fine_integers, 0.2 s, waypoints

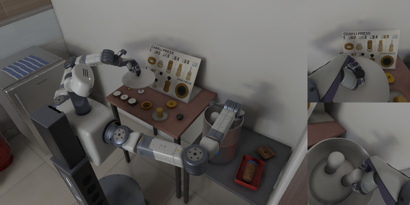R 540 -565 280, -1 0 -100, 100 5 0, 26, tips 15 18 124, 16 76 125, 6 44 67, -10 40 59, -21 40 54. L 518 48 432, 14 -53 -84, -97 -26 0, 25, tips 16 -26 124, 21 -67 125, 4 -65 126, -12 -57 121, -28 -62 110. Base. Camera -380 -789 1210, 59 48 -65, 57 -82 -8
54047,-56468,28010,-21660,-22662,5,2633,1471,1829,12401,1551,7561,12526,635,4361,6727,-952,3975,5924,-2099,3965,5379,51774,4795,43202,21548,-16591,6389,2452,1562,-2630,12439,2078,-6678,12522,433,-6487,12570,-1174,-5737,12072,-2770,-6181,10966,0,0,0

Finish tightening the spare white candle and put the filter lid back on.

53981,-56551,28109,-25898,-17663,-18,1132,1677,3409,12117,1733,5734,12135,633,4361,6503,-956,4089,5695,-2072,3999,5230,51727,4830,43299,21551,-16594,6405,946,1879,-5144,11565,2008,-4995,11937,506,-5754,12260,-1182,-5737,12090,-2765,-6177,10968,-6,6,-4
